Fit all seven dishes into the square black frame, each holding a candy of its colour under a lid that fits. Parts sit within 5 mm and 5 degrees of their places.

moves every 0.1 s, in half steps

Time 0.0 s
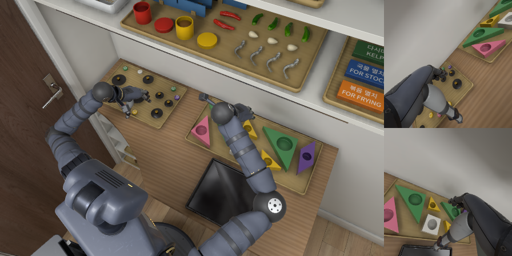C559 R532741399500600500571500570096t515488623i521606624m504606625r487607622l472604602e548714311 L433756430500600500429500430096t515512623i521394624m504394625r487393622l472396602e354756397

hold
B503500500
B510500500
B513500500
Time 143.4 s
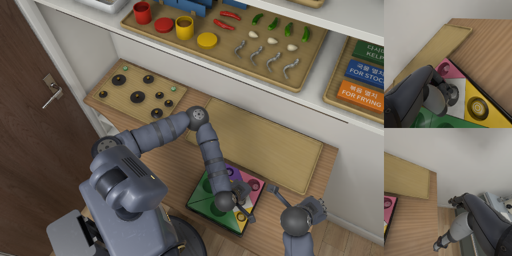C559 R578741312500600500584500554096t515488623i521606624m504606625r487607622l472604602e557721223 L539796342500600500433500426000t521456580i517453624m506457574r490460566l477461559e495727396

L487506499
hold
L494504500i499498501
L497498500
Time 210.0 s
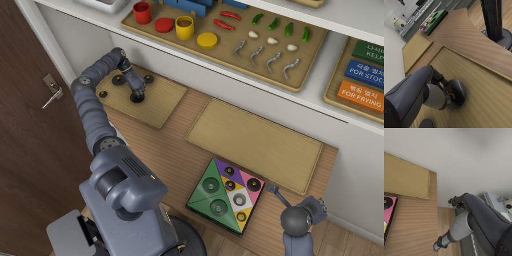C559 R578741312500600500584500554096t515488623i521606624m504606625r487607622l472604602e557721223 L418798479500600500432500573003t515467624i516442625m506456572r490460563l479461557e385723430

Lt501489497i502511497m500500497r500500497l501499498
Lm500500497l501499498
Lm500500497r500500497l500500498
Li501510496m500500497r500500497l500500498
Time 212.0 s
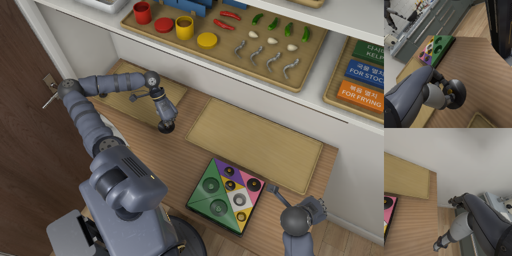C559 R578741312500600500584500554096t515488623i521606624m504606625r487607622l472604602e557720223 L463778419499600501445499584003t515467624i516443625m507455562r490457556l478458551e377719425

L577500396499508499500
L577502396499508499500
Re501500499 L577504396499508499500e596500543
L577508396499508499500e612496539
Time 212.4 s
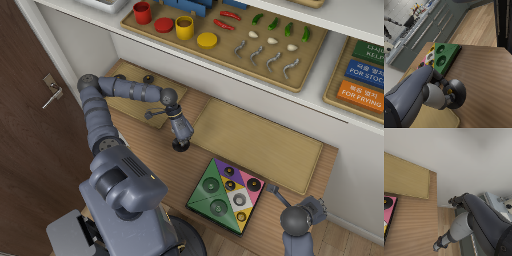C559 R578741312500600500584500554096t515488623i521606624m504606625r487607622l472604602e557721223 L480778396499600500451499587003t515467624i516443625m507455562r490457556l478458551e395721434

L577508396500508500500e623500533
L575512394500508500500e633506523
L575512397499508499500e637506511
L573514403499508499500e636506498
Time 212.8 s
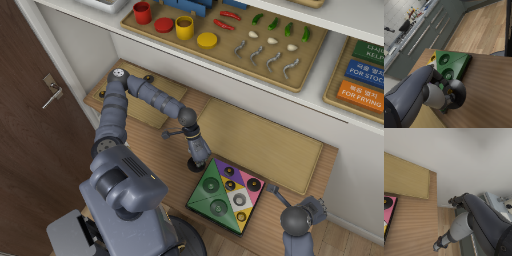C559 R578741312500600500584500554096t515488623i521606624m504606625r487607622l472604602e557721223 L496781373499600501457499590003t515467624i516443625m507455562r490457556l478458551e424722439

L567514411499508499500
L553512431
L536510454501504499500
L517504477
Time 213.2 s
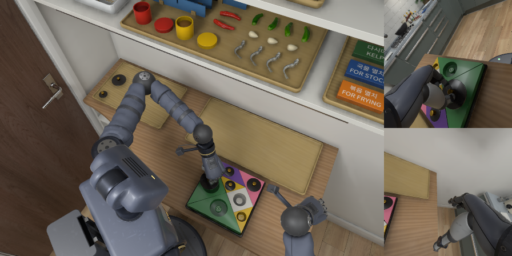C559 R578741312500600500584500554096t515488623i521606624m504606625r487607622l472604602e557721223 L508783358499600501461499592003t515467624i516443625m507455562r490457556l478458551e446724436

L506500494499500499500
hold
hold
L500520500
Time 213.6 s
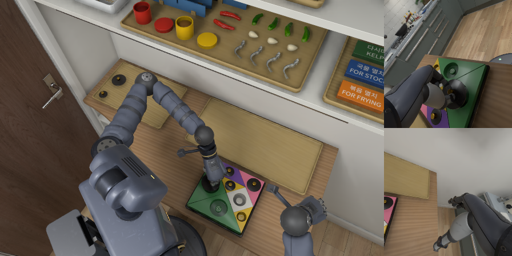C559 R578741312500600500584500554096t515488623i521606624m504606625r487607622l472604602e557721223 L509783357500600500461500592003t515467624i516443625m507455562r490457556l478458551e447724436

L503538500
L501538501
L499528501
L499516499500500497500
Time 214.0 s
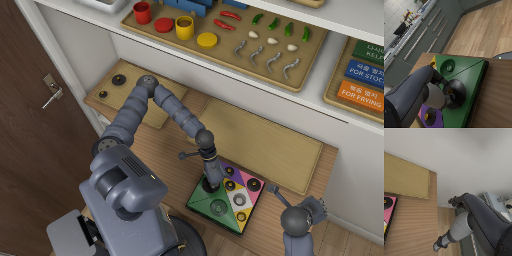C559 R578741312500600500584500554096t515488623i521606624m504606625r487607622l472604602e557721223 L509791357500600500461500592003t515467624i516442625m507455562r490457556l478458551e447728435

hold
hold
hold
Lt500495499i501505499
Lt499500500i500501500
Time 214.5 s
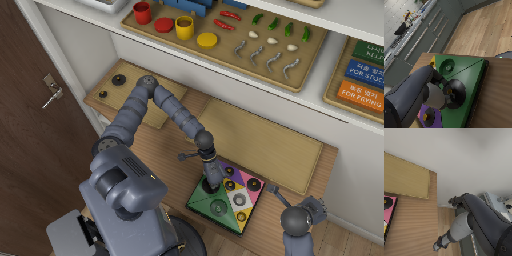C559 R578741312500600500584500554096t515488623i521606624m504606625r487607622l472604602e557721223 L509791357501600500461500592004t515467624i516442625m507455562r490457556l478458551e447728435

Lt500501500i500499500
Lt500503500i499497500
Lt500504500i499496500
Lt500506500i499492500m500500502r500501502l500501502
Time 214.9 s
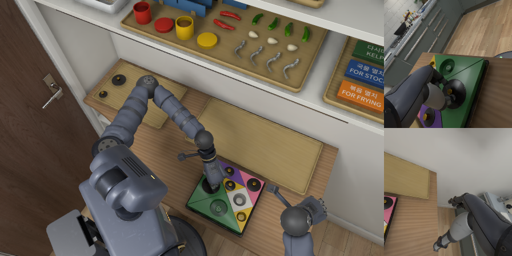C559 R578741312500600500584500554096t515488623i521606624m504606625r487607622l472604602e557721223 L509791357501600500461500592009t515471624i515439625m507455562r490457556l478458551e447728435

Lt500504500i499491500m500503504r500503503l500502504
Li499491500m500501505r500501505l500501503
Li500497500m500502505r500501503l501502503
Li500501500m500500507r500499504l501502503
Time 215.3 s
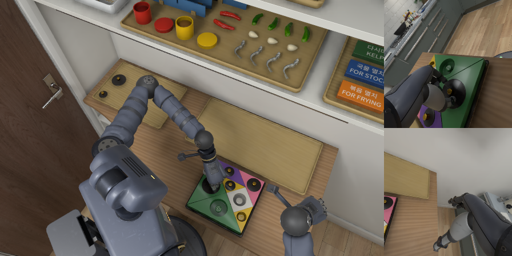C559 R578741312500600500584500554096t515488623i521606624m504606625r487607622l472604602e557721223 L509791357501600500461500592015t515474624i515430625m507457568r490459561l478461556e447728435

Lr500501505
Lm500499504r500501505l500500502
hold
Lm500499502l500499501
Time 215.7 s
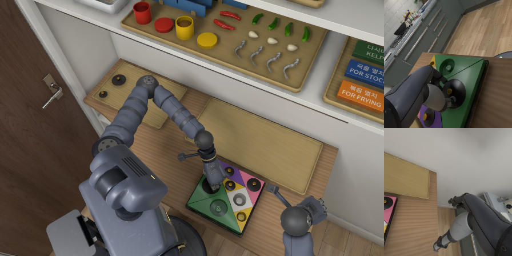C559 R578741312500600500584500554096t515488623i521606624m504606625r487607622l472604602e557721223 L509791357501600500461500592015t515474624i515432625m507457573r490460566l478462558e447728435

L499488504500498500500l501500501
L494464511500494500500l501500501
L483456534500482500500e455466514
L466472565499462501500
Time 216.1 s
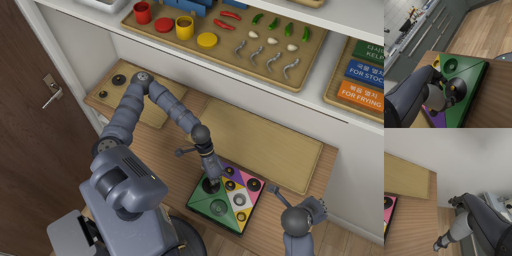C559 R578742312500600500584500554096t515488623i521606624m504606625r487607622l472604602e557721223 L507785362501600500452500588015t515474624i515432625m507456574r490460566l479461559e442724437

L450486592499448501500
L441492609500440500500
L440492616500436500500
L440492616501434501500
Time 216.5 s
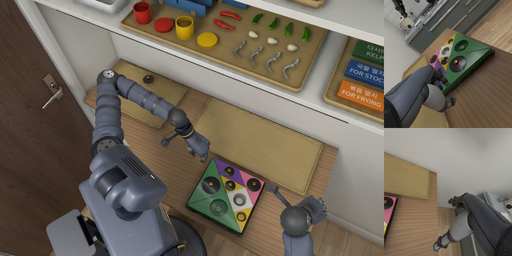C559 R578741313500600500584500554096t515488623i521606624m504606625r487607622l472604602e557721223 L494783386501600500418501557015t515474624i515432625m507456574r490460566l479461559e410722438

L440494616501434501500
L440496616501436501500
L440498616500436500500
L441500617500434500500
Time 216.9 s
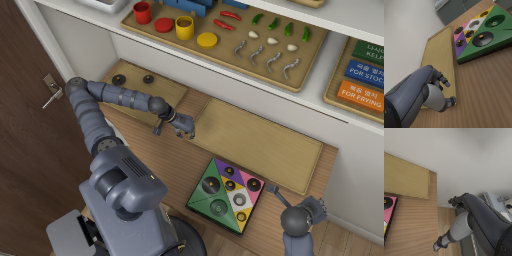C559 R578741312500600500584500554096t515488623i521606624m504606625r487607622l472604602e557721223 L481782411501600500401501511015t515474624i515432625m507456574r490460566l479461559e382720428

L441502617501434501500
L440502616501436501500e441498457
Re496494499 L440502616501436501500e451502462
L441504617500434500500e468502470
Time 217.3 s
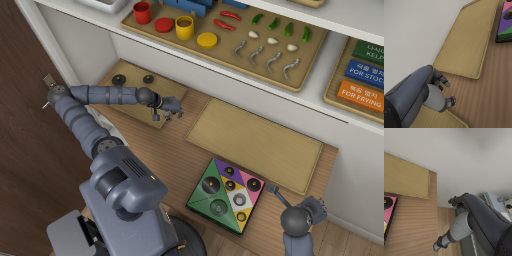C559 R578741312500600500584500554096t515488623i521606624m504606625r487607622l472604602e557721223 L468782437500600500408500462015t515474624i515432625m507456574r490460566l479461559e368720418

L441506617500434500500e477500480
Re499502501 L440510616501436501500e489504489
Re499500501 L441510614501436501500e497504497
L441510617501434501500
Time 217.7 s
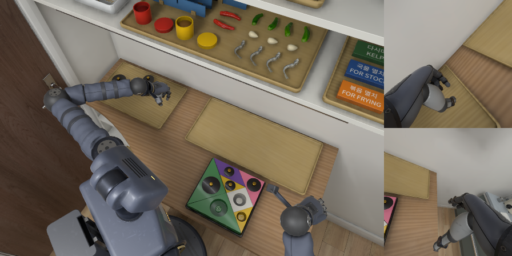C559 R578741312500600500584500554096t515488623i521606624m504606625r487607622l472604602e557720222 L454784462501600500437500422015t515474624i515432625m507456574r490460566l479461559e364720415

L441512617501434501500
L443514616501436501500
L444516614501436501500
L444518614501436501500
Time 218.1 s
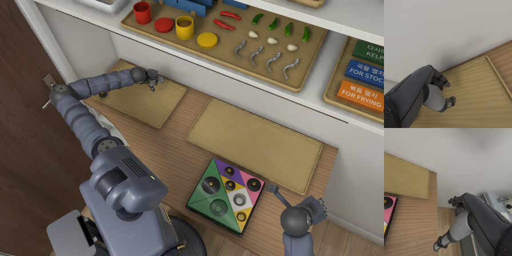C559 R578741312500600500584500554096t515488623i521606624m504606625r487607622l472604602e557720222 L441787487500600500481500402015t515474624i515432625m507456574r490460566l479461559e369720419

L449518607501440501500
L456516592500448500500
L466512573500458500500
L476510552501470501500
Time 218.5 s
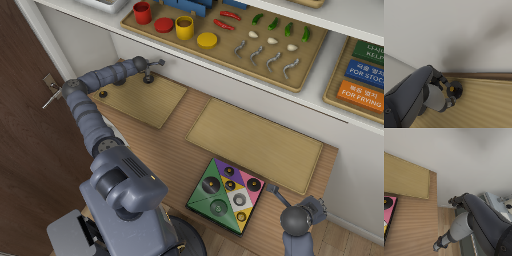C559 R578741312500600500584500554096t515488623i521606624m504606625r487607622l472604602e557720222 L432790506501600500517500402015t515474624i515432625m507456574r490460566l479461559e378721426

L487506530501482501500
L496502513
hold
hold
hold
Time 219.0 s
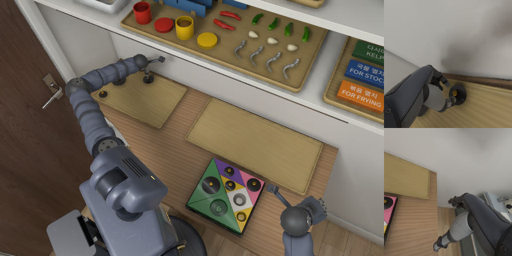C559 R578741312500600500584500554096t515488623i521606624m504606625r487607622l472604602e557720222 L430791509500600500523500403015t515474624i515432625m507456574r490460566l479461559e381721428

hold
L501502499
hold
L501500499
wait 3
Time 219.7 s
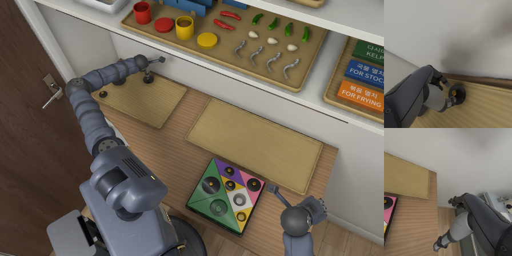C559 R578741312500600500584500554096t515488623i521606624m504606625r487607622l472604602e557720222 L431791508500600500522500403015t515474624i515432625m507456574r490460566l479461559e381721428

L500514500
L499528501
L499530501
L500524500
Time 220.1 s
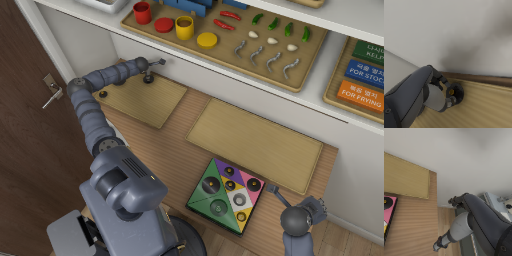C559 R578741312500600500584500554096t515488623i521606624m504606625r487607622l472604602e557720222 L431796509500600500522500403015t515474624i515432625m507456574r490460566l479461559e383722429

L500514500
hold
hold
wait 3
L497498500
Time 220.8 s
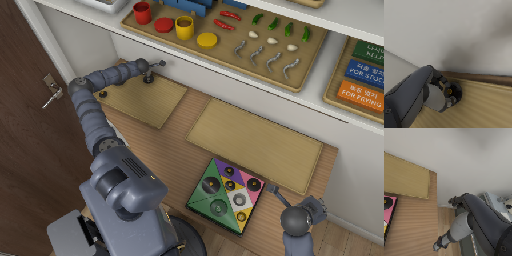C559 R578741312500600500584500554096t515488623i521606624m504606625r487607622l472604602e557720222 L431798509500600500522500403015t515474624i515432625m507456574r490460566l479461559e383722429

hold
hold
hold
Lt500495500i500505500
hold
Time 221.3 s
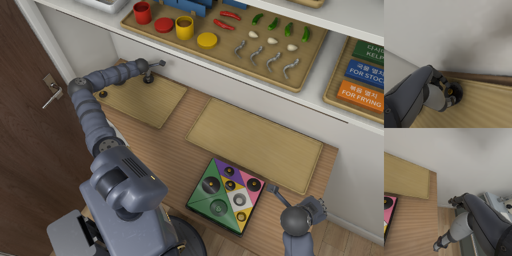C559 R578741312500600500584500554096t515488623i521606624m504606625r487607622l472604602e557720222 L430797509500600500522500403012t515472624i515434626m507456574r490460566l479461559e383722429

Lt500495500i500505500
Lt500496500i501505500
Lt500496500i501505500
Lt500496500i501505500
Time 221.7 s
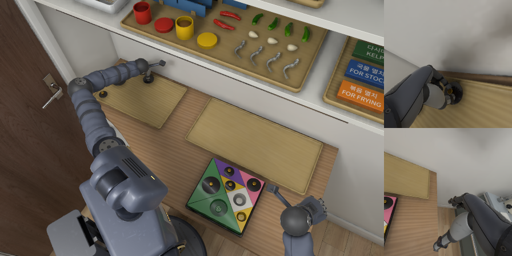C559 R578741312500600500584500554096t515488623i521606624m504606625r487607622l472604602e557720222 L430797509500600500522500403004t515467624i516440626m507456575r490460566l479461559e383722429

Lt500496500
Lt500497499i500504499m499500499
Lt501493497i501508497m500500497r500500498l500499499
Lt501489496i502512495r500500497l500500497
Li502511496m500500497l501500497
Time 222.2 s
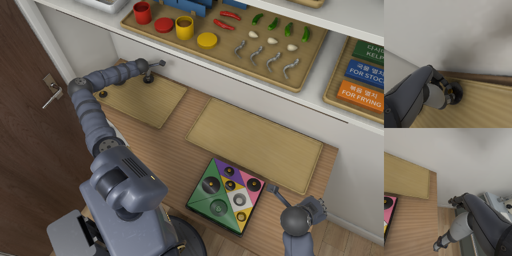C559 R578741312500600500584500554096t515488623i521606624m504606625r487607622l472604602e557720222 L430797509500600500522500403003t515467624i516442625m507456572r490460565l479461558e383722429

Lt501488497m500500497r500500497l501500497
Lm500500497r500500497
Lm500500497r500500497l500500498
Lm500500497r500500497l500500498
